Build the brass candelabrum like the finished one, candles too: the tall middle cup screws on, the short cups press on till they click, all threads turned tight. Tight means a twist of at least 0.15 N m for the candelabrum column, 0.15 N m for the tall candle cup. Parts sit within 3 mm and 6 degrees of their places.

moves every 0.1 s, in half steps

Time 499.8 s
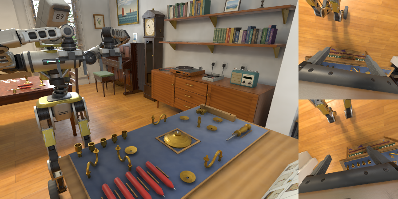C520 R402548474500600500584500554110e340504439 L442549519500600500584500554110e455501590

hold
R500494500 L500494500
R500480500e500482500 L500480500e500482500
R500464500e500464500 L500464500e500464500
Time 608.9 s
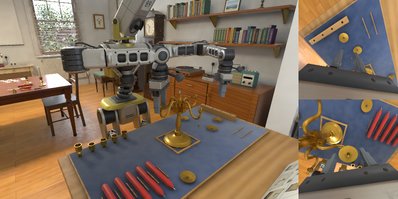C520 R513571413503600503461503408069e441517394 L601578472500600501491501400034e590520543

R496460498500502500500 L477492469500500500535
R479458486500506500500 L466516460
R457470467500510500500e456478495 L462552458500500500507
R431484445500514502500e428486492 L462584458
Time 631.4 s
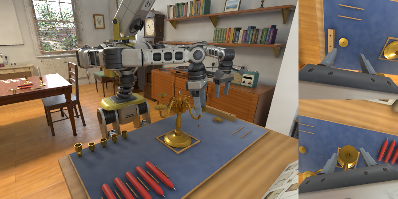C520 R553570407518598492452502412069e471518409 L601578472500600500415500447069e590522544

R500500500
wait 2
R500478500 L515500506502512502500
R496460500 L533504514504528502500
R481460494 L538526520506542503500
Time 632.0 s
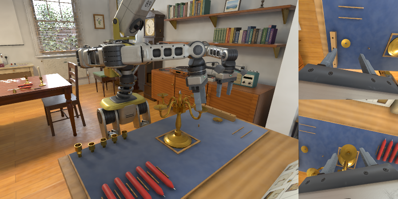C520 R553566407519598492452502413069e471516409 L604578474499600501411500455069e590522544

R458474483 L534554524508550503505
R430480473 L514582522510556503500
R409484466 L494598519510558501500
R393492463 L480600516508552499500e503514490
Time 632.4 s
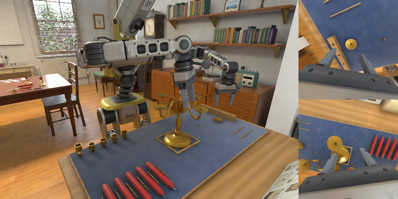C520 R537561401519598492452502413069e458514401 L607597479500600509400500498074e590526542

R389500462 L479592512506544499500e502514484
R389510462 L483572506504532498500
R389518462 L489552505504520500500
R389528462 L496526502502510500500
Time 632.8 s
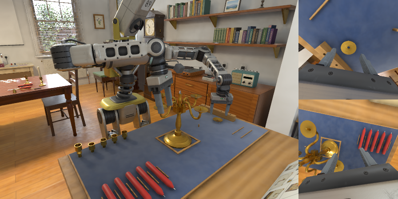C520 R513563393519598492452502413069e434515393 L604611480502599512402500519074e590529539

R391534462
R395542463
R400544461
R405544462
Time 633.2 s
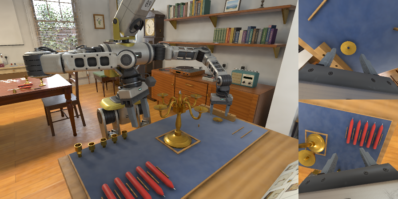C520 R491572385519598492452502412069e412521393 L604611480502599512402500520074e590529539

R411540465
R430530473
R452520481
R475510489
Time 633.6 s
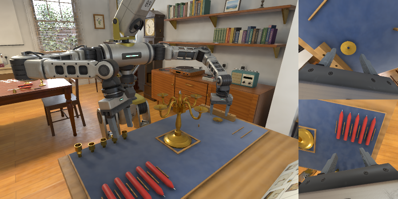C520 R478578380519598492452502412069e398524397 L604611480502599512402500519074e590529539

hold
hold
hold
hold
L500518500
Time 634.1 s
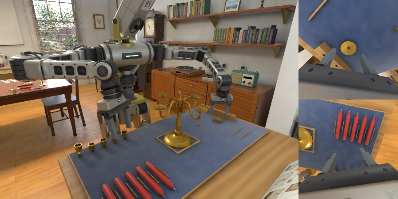C520 R478578379518598492452502413069e397524398 L604611480502599512402500519074e590529539

L500536500
L500544500
L500538500
L500522502
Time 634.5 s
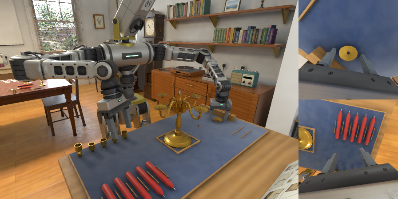C520 R478578379518598492452502413069e397524398 L604620480502599512402500519074e590532537

L500508500
hold
L500500500500500500460
L500500500500500500460
L500500500500500500460
hold
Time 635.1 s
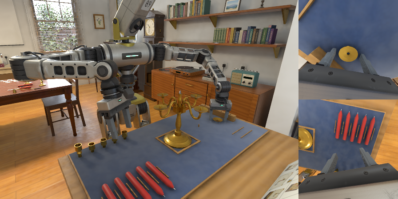C520 R478578379518598492452502413069e397524398 L604620480502599512402500519074e590532536

hold
L500498500500500500460
L500498500500500500490
L500500500500500500490
L500500500500500500490
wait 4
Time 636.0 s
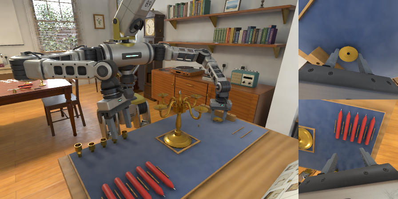C520 R478578379518598492452502413069e397524398 L604620480502599512402500519055e590532536

L500486500
L498470498
L489452491500504500500
L476438483500508500500
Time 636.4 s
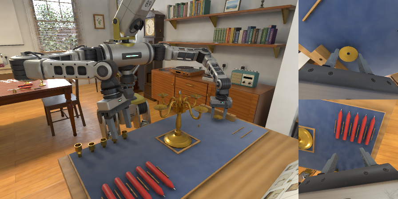C520 R478578379518598492452502413069e397524398 L603614479503599512402500521055e590530538

L459422474500510500500
L449408466500512500500
L443402464500512500500
Re500500498 L442400462500512500500e503468476
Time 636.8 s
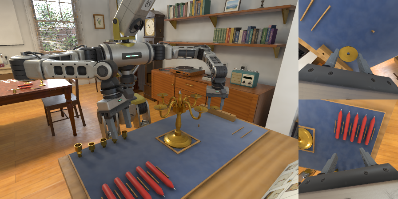C520 R478578379518598492452502413069e397524398 L595598474504599511404501528055e591526537

L440402461502514502500e502464464
L438402459502514502500
L436406457500514500500
L434408455500514500500
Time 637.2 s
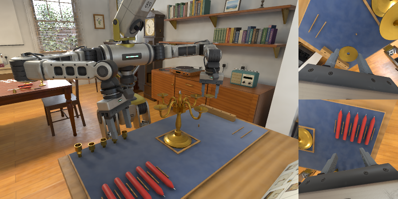C520 R478578379518598492452502413069e397525398 L580575464505599511408500538055e591518529

L431414452500514500500
L427418446500516500500
L424428442500516502500
L418438437502514502500
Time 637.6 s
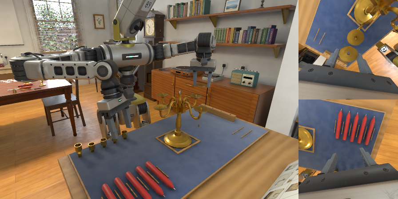C520 R478578379518598492452502413069e397525398 L564557453506599511413500549055e588510514

Re500488500 L413454432500514500500e464462406
L409468428500514500500e453452409
L411486428500512500500e447458414
L419502433500508500500e448480420
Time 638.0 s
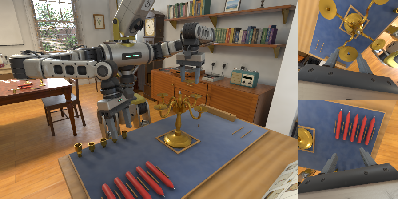C520 R478578379518598492452502413069e397523398 L546550438507599511418500557055e579501494

L437516447e460498439
L459522466
L482516484
hold
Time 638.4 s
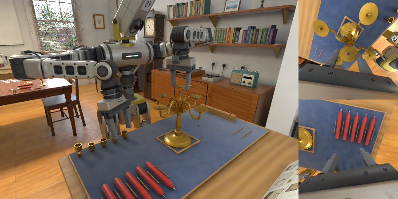C520 R478578379518598492452502413069e397523398 L536553430507599511419500558055e572502484

hold
hold
hold
L500504500
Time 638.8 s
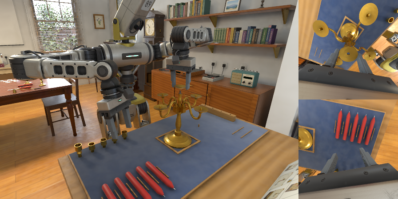C520 R478578379518598492452502413069e397523398 L536553430507599511419500558055e572502484

L500508502498500500500
L500512502
L502512500
L500512500
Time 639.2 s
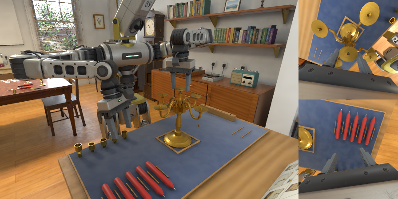C520 R478578379518598492452502413069e397523398 L536556430507599510419500558055e573503485

L500512500
L500512500
L500510500
L500510500
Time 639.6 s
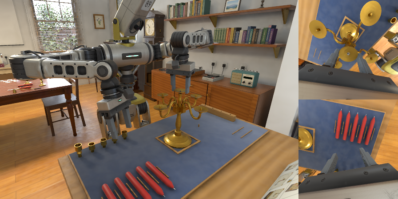C520 R478578379518598492452502413069e397523398 L536558431507599510419500558055e573504484

L500512500
hold
L500504500
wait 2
L500500500500500500514
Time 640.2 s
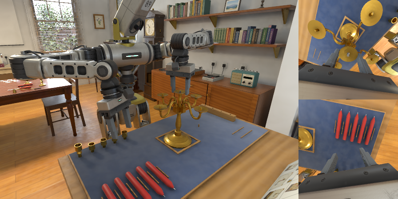C520 R478578379518598492452502413069e397523398 L536559431507599510419500558055e573505484

hold
hold
hold
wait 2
R481492512502484502500 L500480500
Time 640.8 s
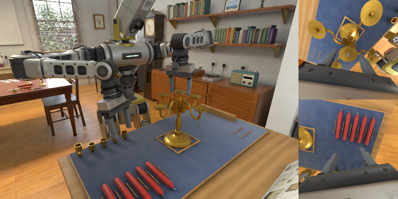C520 R478578379518598492452502413069e397523398 L536559431507599510419500558069e573505484

R457486526501464506491 L504460502
R425492540501444510500 L517464514498496502500
R402504550503428512481 L535480530498490502500
R390522555501422512500 L559494548498486502500
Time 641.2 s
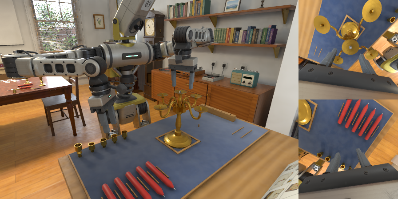C520 R463577387514599499487501401050e385523403 L539553434506599509417500555069e576502489

R386536552499420512494 L576500560498484502500
R388550549499418512500 L585510567496482504500
R393560543497418512500 L591518568496480504500e543518603
R402570536495418512500 L592530564496480502500
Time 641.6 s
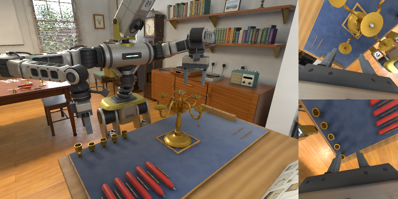C520 R440587397505600502545500411044e369525417 L557555447503600506410500544069e586506509

R415574527493422509500 L590536560496478502500
R440566518495436506500 L591544556496478502500
R465550510498454502500 L591550552496478502500
R486528503500474500500 L591554550496480502500
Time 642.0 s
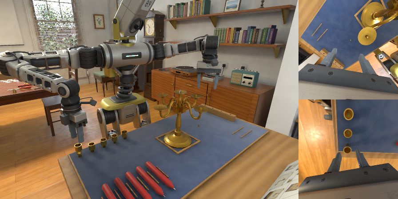C520 R426600402500600500581500441044e362525427 L576564459501600503404500529069e590513528

R496510500 L590556546496482500500
L588552545496484500500
L580546543498486500500
R500500500 L565534535498490500500
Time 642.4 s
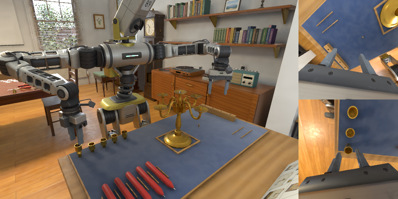C520 R426602402500600500583500444044e362525427 L595575469500600500401500517069e590519541

L544524525498492500500
L523512512
hold
hold
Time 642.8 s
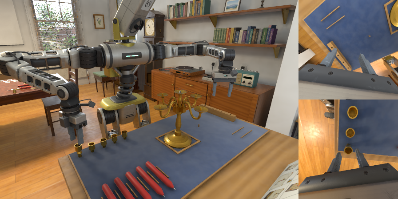C520 R426602402500600500583500444044e362525427 L601578472499600500401500514069e590521544

L500498500
hold
hold
R500520500
R502540500
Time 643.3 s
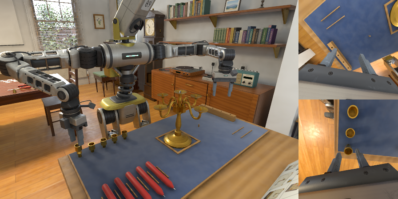C520 R426603402500600500583500444044e362525426 L601578472500600500401500513069e590521544

R502548500
R500542500
R500524500
hold
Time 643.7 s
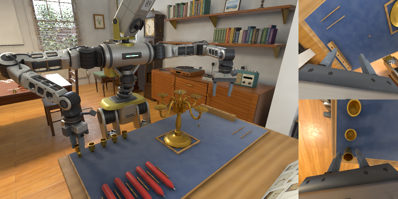C520 R426611402500600500583500444044e364526423 L601578472500600500401500513069e590521544

R500500500
R500500500500500500460
R500500500500500500460
R500500500500500500474
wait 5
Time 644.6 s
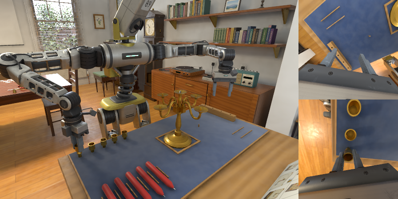C520 R426611402500600500583500444026e364526423 L601578472500600500401500513069e590521544

R500478500
R504454500500498500500
R520448500500484500500
R538454502500470500500
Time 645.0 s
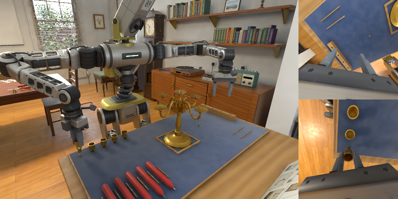C520 R427605402500600500584500445026e363525424 L601578472500600500401500513069e590521544

R564446501500460500500
R586432505500454500500
R598424508500452500500e568498427
R599424512500452500500e578488426
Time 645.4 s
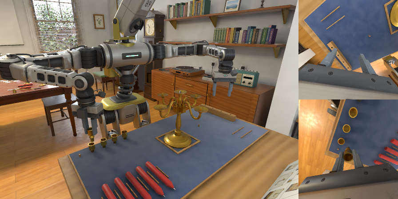C520 R444591403500600500597500477026e373526413 L601578472500600500401500513069e590520544

R599424516500450500500e588480429
R598424520500450500500e597476438
R598424524500450500500e604472445
R598426526500450500500e607466455
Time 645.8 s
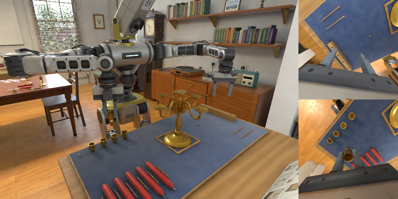C520 R465574407500600500599500514026e393521399 L601578472500600500401500513069e590520544

R601430531500448500500 Le500498498
R603432533500448500500
R605436535500450498500
R605442537502450498500
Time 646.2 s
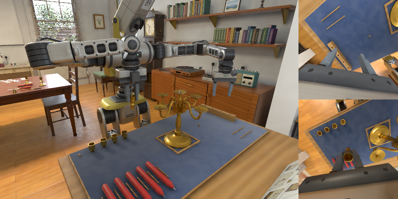C520 R487560414500600500587500550026e418513393 L601578472500600500401500513069e590520544

R606446539502450500500
R610450540500452500500
R612458540498452498500
R613464538500454498500
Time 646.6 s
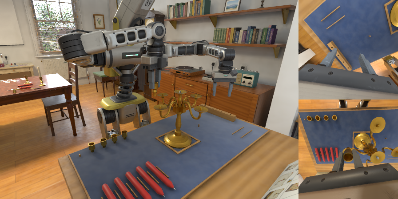C520 R510549422499600500563500578026e444508397 L601578472500600500401500513069e590520544

R613470536500456498500
R607478533500458498500
R586492525498464498500
R559500516498472498500
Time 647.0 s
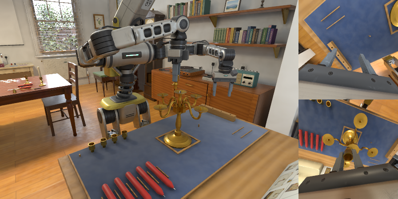C520 R530544429499600501539499592026e465505407 L601578472500600500401500513069e590520544

R530502505500484498500
R510502499
R500502498500500500500
hold
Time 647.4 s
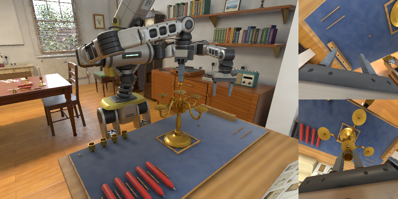C520 R536545430500600501530500595026e468505409 L601578472500600500401500514069e590520544

hold
R500504500
R500508500
R500512500
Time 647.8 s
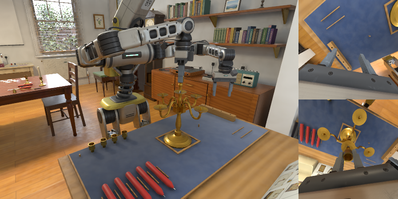C520 R536546430500600500530500595026e468506409 L601578472500600500401500513069e590520544

R500512500
R500512500
R500510500
R500508498
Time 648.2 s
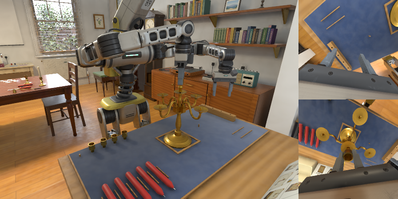C520 R536549430500600500530500595026e468507409 L601578472500600500401500513069e590520544

hold
R500502500
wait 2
R500502500500512500500
R500502500500528500500
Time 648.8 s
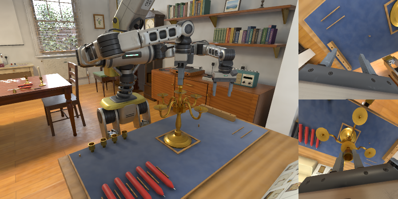C520 R536549430500600501533499594026e468507409 L601578472500600500401500513069e590520544

R500502500500558500500
R500502500500590500500e498486504
R500502500500608500500 Le500500498
R500502500500612500500
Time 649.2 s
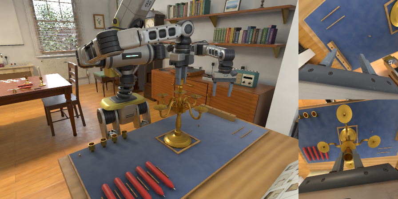C520 R536549430500600501572499569026e467505409 L601578472500600500401500513069e590520544

R500502500500614500500
R500502500500614500500
R500502500500614500500
R500502500498614500500
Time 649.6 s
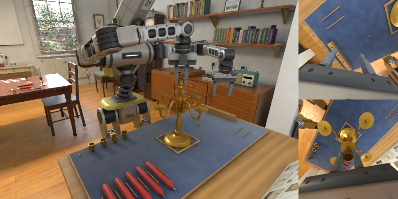C520 R536549430501600500600500493026e467502409 L601578472500600500401500513069e590520544

R500502500498614500500
R500502500500614500500
R500502500500614500500
R500502500500614500500
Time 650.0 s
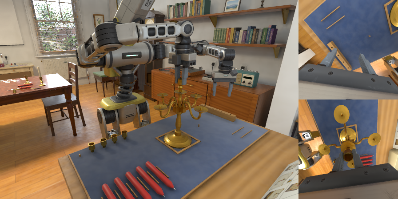C520 R536549430501600500553500415026e466500410 L601578472500600500401500513069e590520544

R500502500500614500500e499478510
R500502500500614500500
R500502500500614500500
R500502500500614500500
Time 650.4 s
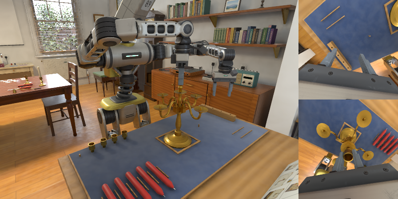C520 R536549430500600500473500404026e466496412 L601578472500600500401500513069e590520544

R502502500500614500500
R502502500500614500500
R500502500500614500500
R500502500500614500500
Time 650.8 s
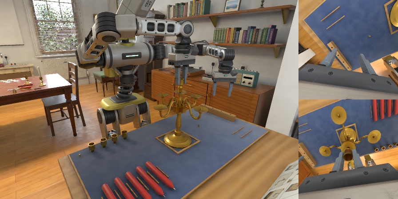C520 R536549430500600500411500455026e465492414 L601578472500600500401500513069e590520544

R502502500500614500500
R502502500500614500500
R500502500500614500500e500472520
R500502500500614500500
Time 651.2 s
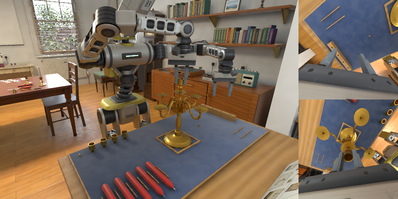C520 R536549430500600500403500526026e465487417 L601578472500600500401500513069e590520544

R500502500500598500500
R500502498500570500510
R500502500500538500500
R502502500500514500500
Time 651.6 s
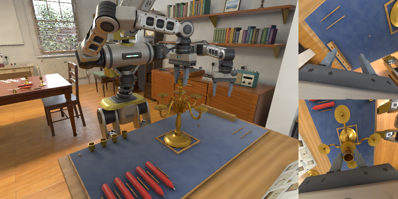C520 R536549430500600500438500578036e465484419 L601578472500600500401500513069e590521544

hold
hold
R498500500500490500500
R500500500500472500500
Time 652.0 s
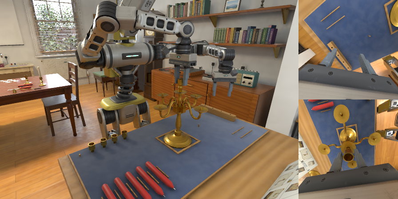C520 R536549430500600500437500578036e465484419 L601578472500600500401500513069e590520544

R500500500500442500500
R500500500500412500500
R500500500500394500500
R500500500500388500500
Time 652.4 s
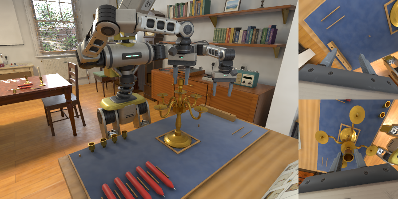C520 R536549430500600500405500531036e465487417 L601578472500600500401500513069e590520544

R500500500500388500500
R500500500500388500500
R500500500500388500500
R500500500500386500500
